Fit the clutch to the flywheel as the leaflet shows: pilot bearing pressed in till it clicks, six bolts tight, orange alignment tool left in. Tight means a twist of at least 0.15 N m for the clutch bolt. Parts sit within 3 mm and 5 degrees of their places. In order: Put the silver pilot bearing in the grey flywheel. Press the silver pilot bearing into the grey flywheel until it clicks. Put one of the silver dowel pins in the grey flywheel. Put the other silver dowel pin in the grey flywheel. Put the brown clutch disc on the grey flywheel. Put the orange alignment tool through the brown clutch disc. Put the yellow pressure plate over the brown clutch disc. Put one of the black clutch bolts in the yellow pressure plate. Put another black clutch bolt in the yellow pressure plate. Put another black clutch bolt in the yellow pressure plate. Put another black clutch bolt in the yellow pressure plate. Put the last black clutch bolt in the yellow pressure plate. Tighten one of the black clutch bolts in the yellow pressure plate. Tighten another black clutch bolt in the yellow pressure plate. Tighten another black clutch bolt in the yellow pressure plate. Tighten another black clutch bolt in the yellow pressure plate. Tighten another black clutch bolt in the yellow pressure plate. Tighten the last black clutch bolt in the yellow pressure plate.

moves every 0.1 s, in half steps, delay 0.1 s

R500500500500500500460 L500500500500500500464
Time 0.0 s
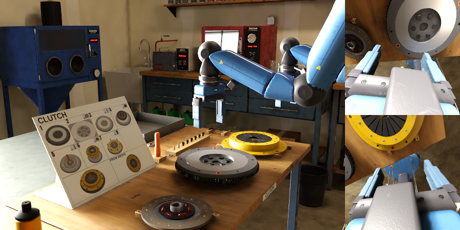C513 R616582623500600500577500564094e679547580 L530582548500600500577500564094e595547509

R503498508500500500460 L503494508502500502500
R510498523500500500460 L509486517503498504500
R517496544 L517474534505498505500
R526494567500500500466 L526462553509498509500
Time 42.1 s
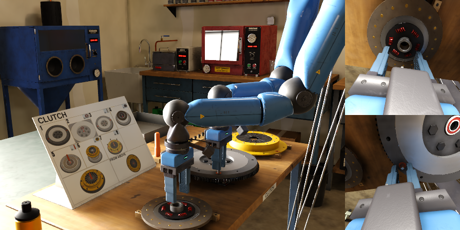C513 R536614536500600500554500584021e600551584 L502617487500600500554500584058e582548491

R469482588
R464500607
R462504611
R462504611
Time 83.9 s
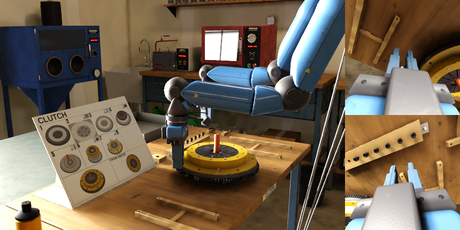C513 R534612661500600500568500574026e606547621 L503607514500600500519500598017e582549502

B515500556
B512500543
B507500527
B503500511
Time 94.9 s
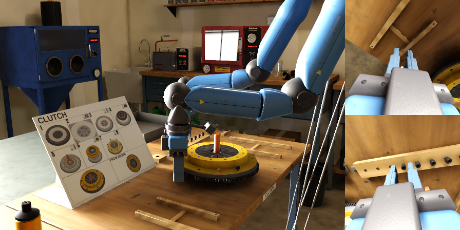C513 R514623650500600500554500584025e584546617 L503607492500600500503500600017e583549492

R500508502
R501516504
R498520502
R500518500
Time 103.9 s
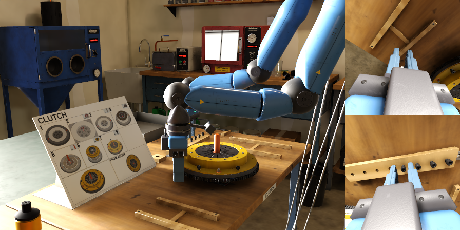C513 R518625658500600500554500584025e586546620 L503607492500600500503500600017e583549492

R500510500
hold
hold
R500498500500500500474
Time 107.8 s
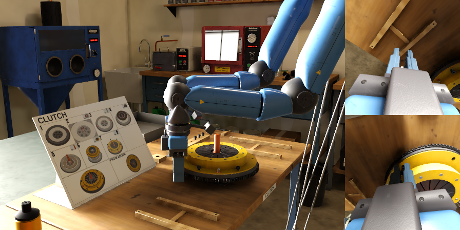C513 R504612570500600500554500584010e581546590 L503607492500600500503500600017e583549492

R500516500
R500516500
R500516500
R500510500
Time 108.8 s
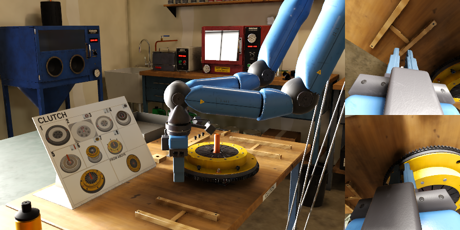C513 R504616570500600500554500584010e581546590 L503607492500600500503500600017e583549492

hold
hold
hold
R500488500
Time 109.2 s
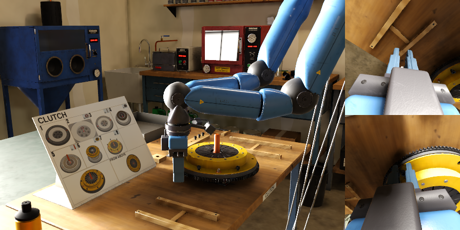C513 R504617570500600500554500584017e581546590 L503607492500600500503500600017e583549492

R502472500
R503454508500500500508
R506440523
R512450555
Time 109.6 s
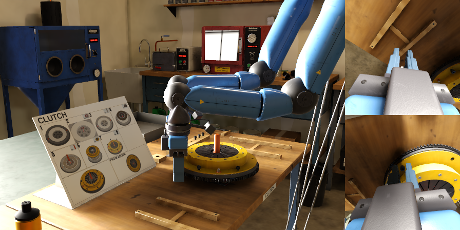C513 R505610571500600500554500584019e582546591 L503607492500600500503500600017e583549492

R520478590
R526500615
R527508623
R527508623
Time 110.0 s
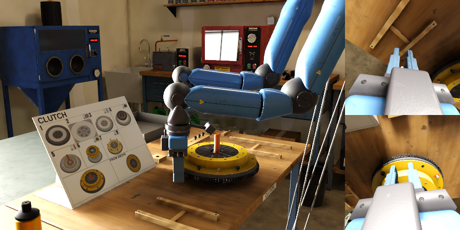C513 R509605588500600500554500584025e588549597 L503607492500600500503500600017e583549492

R527506621
R527506621
R525508622
R525510622
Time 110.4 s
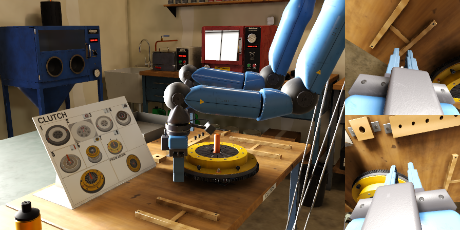C513 R516607618500600499554501584025e594551604 L503607492500600500503500600017e583549492

R525512622
R524522620
R526536615
R524544608
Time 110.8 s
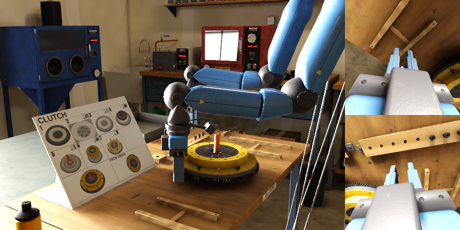C513 R522611644500600499554501584025e595551611 L503607492500600500503500600017e583549492

R519544596
R515542571
R508538539
R502528514
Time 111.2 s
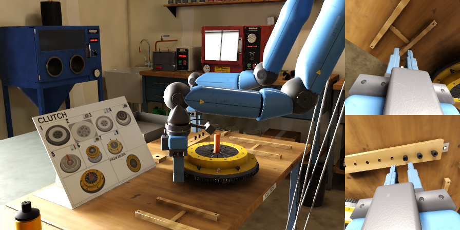C513 R526621662500600499554501584025e592549618 L503607492500600500503500600017e583549492

hold
hold
hold
hold
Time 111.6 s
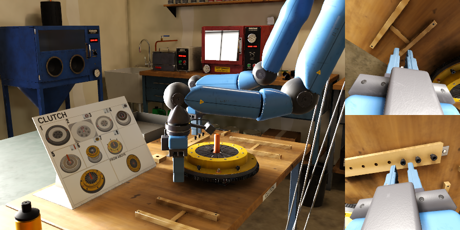C513 R526623663500600500554500584025e592548619 L503607492500600500503500600017e583549492

R503508504
R503518504
R503520504
R502518500
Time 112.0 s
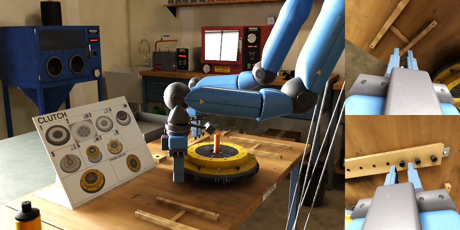C513 R527626663500600500554500584025e591548620 L503607492500600500503500600017e583549492

R500510500
hold
hold
R500498500500500502474
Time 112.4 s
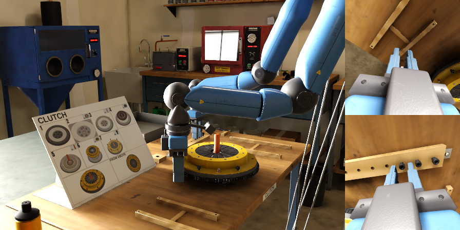C513 R527628663500600500554500584025e591548620 L503607492500600500503500600017e583549492

hold
R502500500500500500500
hold
R500500500
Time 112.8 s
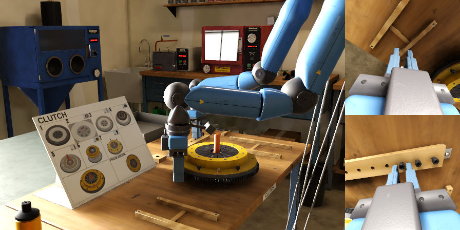C513 R527628663500600500554500584012e591548620 L503607492500600500503500600017e583549492

hold
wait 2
R500484500
R501464496
R513444476
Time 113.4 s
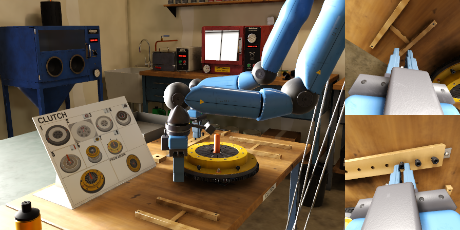C513 R527626663500600500554500584010e591548620 L503607492500600500503500600017e583549492

R523430452
R536426430
R543432413
R549452399
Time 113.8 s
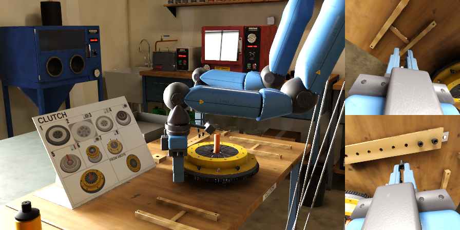C513 R531612654499600501554500584010e600552612 L503607492500600500503500600017e583549492

R552476391
R554490389
R556496386
R556498386
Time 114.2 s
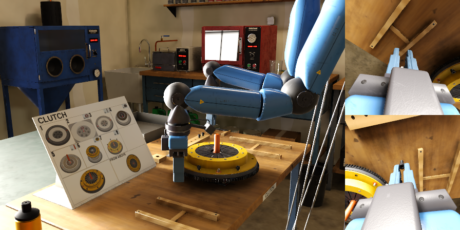C513 R541605631499600501554500584010e616555602 L503607492500600500503500600017e583549492

R556498386
R556496386
R556498386
R556498386
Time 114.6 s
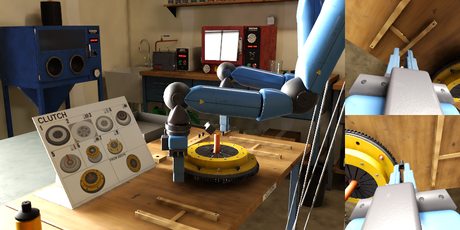C513 R553604606500600501554499584010e633554600 L503607492500600500503500600017e583549492

R556498386
R556498386
R554500389
R546512404
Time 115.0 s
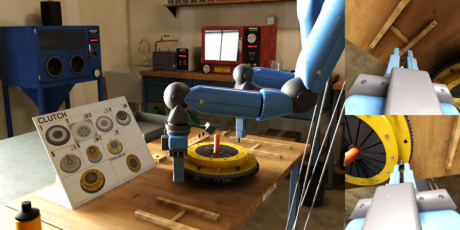C513 R564604581499600501554499584010e639552608 L503607492500600500503500600017e583549492

R535528426
R520536457
R506536485
R500522498
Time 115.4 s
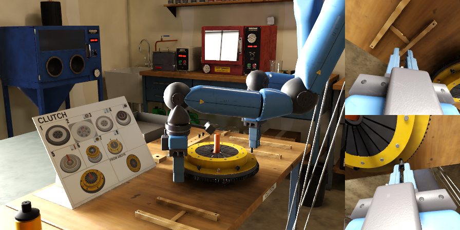C513 R572609564500600501554500584010e636553613 L503607492500600500503500600017e583549492

R500508500
hold
hold
R501504496
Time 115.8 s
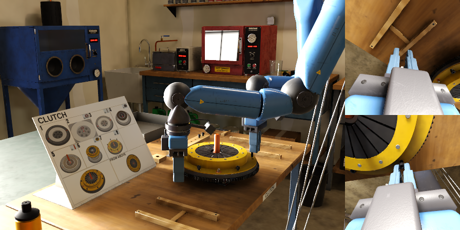C513 R572612564500600500554500584010e636553613 L503607492500600500503500600017e583549492

R503510493
R503514495
R502518500
R500518502
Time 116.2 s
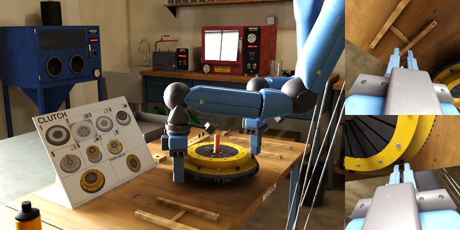C513 R572614563500600500554500584010e635553613 L503607492500600500503500600017e583549492

R500518500
R500510500
hold
hold
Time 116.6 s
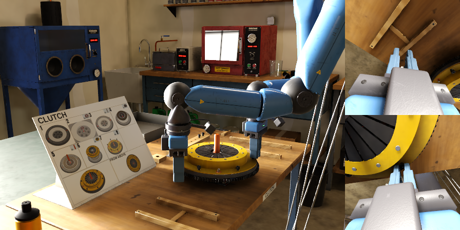C513 R572617563500600500554500584010e635553613 L503607492500600500503500600017e583549492

R500504500500500500510
R500504500500500500507
hold
hold
hold
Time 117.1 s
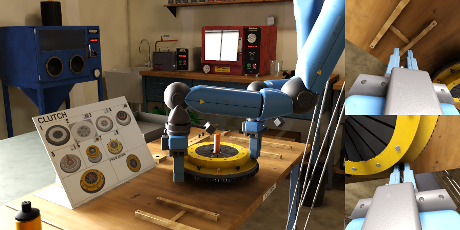C513 R572617563499600500554500584017e635553613 L503607492500600500503500600017e583549492

hold
R502492500
R502476500
R499458506500500500508
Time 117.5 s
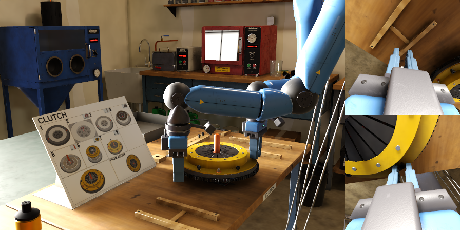C513 R572616563500600500554500584017e635553613 L503607492500600500503500600017e583549492

R494440515
R484446539
R469474576
R458496599
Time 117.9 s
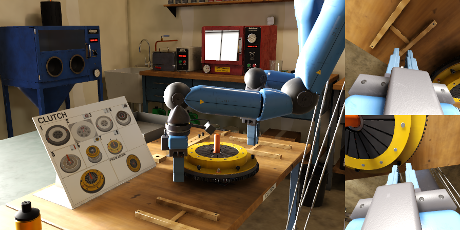C513 R570605570499600500554501584024e637552612 L503607492500600500503500600017e583549492

R456504608
R456506610
R456506610
R456506610
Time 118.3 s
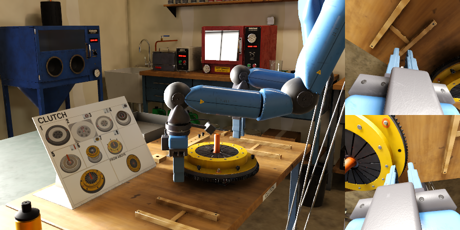C513 R561606593500600499554501584025e641552604 L503607492500600500503500600017e583549492

R454506610
R454506612
R454506612
R456506612
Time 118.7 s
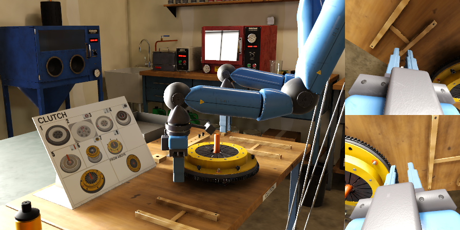C513 R552607617500600499554501584025e631554598 L503607492500600500503500600017e583549492

R456506610
R456510610
R456518610
R456528608
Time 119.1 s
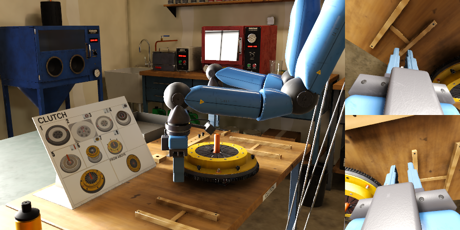C513 R543609641500600499554501584025e615555603 L503607492500600500503500600017e583549492

R455536606
R460540597
R465538586
R475534564
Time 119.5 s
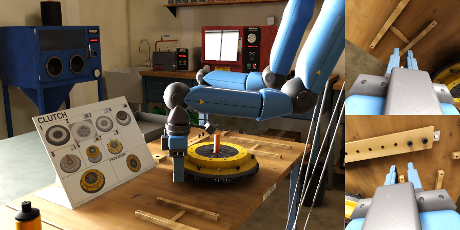C513 R534617663500600499555501584025e600552615 L503607492500600500503500600017e583549492

R487532532
R496526511
hold
hold
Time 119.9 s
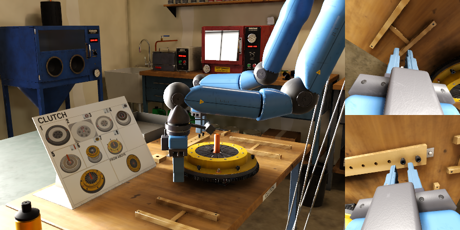C513 R532623670500600500554500584025e594549621 L503607492500600500503500600017e583549492

hold
hold
R500510502
R501518504
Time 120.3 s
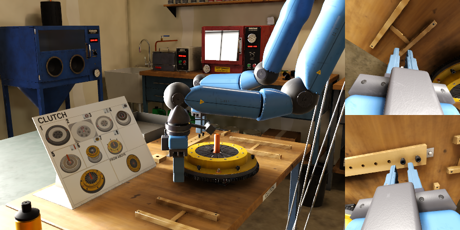C513 R532623670500600500554500584025e594549621 L503607492500600500503500600017e583549492

R501520504
R500518502
R500510500
R500502500
